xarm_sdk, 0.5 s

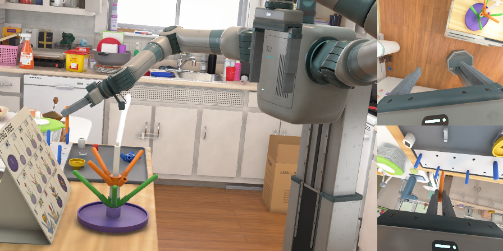R 634 -597 1060, 68 -46 -57, 49 86 -12, 12. L 402 379 1343, 0 0 -100, 0 -100 0, 128. Camera 1136 1488 1519, -43 -88 -22, -90 42 9
right.set_servo_cartesian([633.6, -596.6, 1060.2, -168.3, 54.4, 159.8])
right.set_gripper_position(77)
left.set_servo_cartesian([402.4, 378.8, 1343.4, -179.9, 0.1, 0.1])
left.set_gripper_position(850)

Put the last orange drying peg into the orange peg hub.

right.set_servo_cartesian([608.6, -457.0, 1099.7, -155.6, 48.6, 192.0])
right.set_gripper_position(0)
left.set_servo_cartesian([402.4, 378.9, 1343.4, -180.0, 0.0, 0.1])
